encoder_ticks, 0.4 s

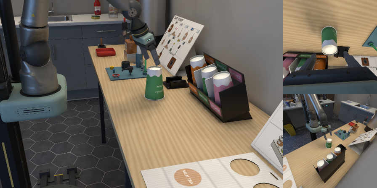R joints 51 11 43 123 1 27 -22, 505 -60 174, 39 8 -92, -20 98 0, 87. Torso joints 521. Camera 180 -1163 502, 23 89 -39, 97 -25 0
2629,2175,2540,3452,2061,2350,1794,87,521

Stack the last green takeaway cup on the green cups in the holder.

2550,2242,2474,3465,1979,2276,1865,83,521
